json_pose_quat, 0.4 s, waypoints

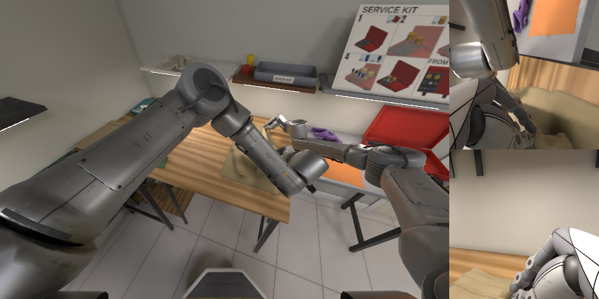R 871 -259 72, 40 53 -75, 91 -36 23, 0, tips 17 39 133, 25 50 134, 7 50 135, -11 51 132. L 553 -211 111, 37 49 -79, -80 60 0, 0, tips 19 -52 133, 28 -63 134, 5 -60 136, -11 -57 132. Base. Head 0 45. Camera 138 -3 613, 70 0 -71, 0 -100 0
{"right": {"position": [0.871, -0.259, 0.072], "rotation": [0.102, -0.750, -0.558, -0.340], "gripper": 0.000, "thumb": [0.017, 0.039, 0.133], "index": [0.025, 0.050, 0.134], "middle": [0.007, 0.050, 0.135], "ring": [-0.011, 0.051, 0.132]}, "left": {"position": [0.553, -0.211, 0.111], "rotation": [0.291, -0.422, 0.846, 0.147], "gripper": 0.000, "thumb": [0.019, -0.052, 0.133], "index": [0.028, -0.063, 0.134], "middle": [0.005, -0.060, 0.136], "ring": [-0.011, -0.057, 0.132]}, "base": [0.000, 0.000, 0.000], "head": [-0.001, 0.786]}

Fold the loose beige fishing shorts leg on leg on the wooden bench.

{"right": {"position": [0.872, -0.258, 0.071], "rotation": [0.100, -0.751, -0.557, -0.341], "thumb": [0.022, 0.080, 0.111], "index": [0.018, 0.028, 0.122], "middle": [0.005, 0.039, 0.128], "ring": [-0.011, 0.052, 0.132]}, "left": {"rotation": [0.289, -0.422, 0.846, 0.147], "thumb": [0.024, -0.089, 0.109], "index": [0.022, -0.043, 0.125], "middle": [0.005, -0.045, 0.129]}, "head": [0.000, 0.787]}
